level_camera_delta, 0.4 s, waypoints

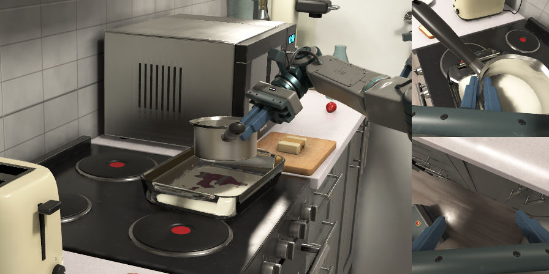R 656 457 2136, -42 90 -9, -15 3 99, 110. L 86 378 1308, -67 56 -49, -59 -1 80, 9. Camera 1451, 1 29 96, 100 -4 0

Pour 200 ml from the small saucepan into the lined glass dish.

R500500500500500500500 L490489493471510493491
